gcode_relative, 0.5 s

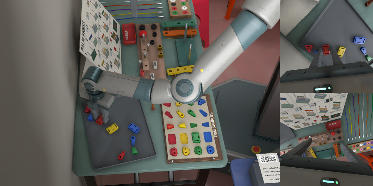R 597 85 977, 0 0 -100, 0 -100 0, 128. L 613 549 743, 0 -1 -100, -99 14 0, 35. Camera 170 1288 2029, 21 -57 -80, -95 -32 -2

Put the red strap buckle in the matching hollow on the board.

T1 G91 G1 X0.0 Y-0.1 Z0.0
T2 G91 G1 X0.0 Y-0.1 Z-0.4 A0.4 B0.0 C0.5 S23.4
